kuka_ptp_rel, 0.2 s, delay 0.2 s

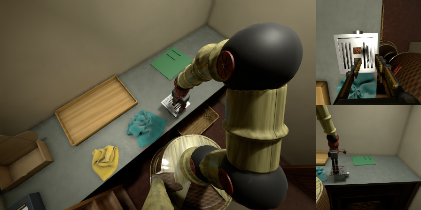R joints -5 -8 48 116 -6 25 -117, 382 17 122, -1 -4 -100, -80 -60 3, 45. Torso joints 281. Base. Head -6 65. Camera 36 186 930, 42 -5 -91, -11 -99 0

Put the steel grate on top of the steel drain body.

PTP_REL {A1 -0.95, A2 -0.33, A3 0.62, A4 -0.01, A5 -3.12, A6 -0.58, A7 3.82}
GRIP(37.1)
